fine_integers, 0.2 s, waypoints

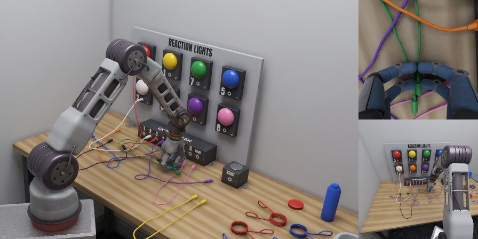R 609 -458 3, 12 6 -99, 44 -90 0, 1, tips 18 -10 128, 18 7 126, -18 12 130, -18 -12 130. Base. Camera -925 -73 893, 89 -24 -39, -23 -97 8
60865,-45767,345,-30291,-6968,-2086,76,1822,-961,12753,1842,714,12637,-1842,1167,12975,-1842,-1167,12961,0,0,0

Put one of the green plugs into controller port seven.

60867,-45750,361,-30289,-6969,-2090,0,1821,-580,12581,1842,209,12315,-1842,121,12325,-1842,-111,12310,-6,7,1
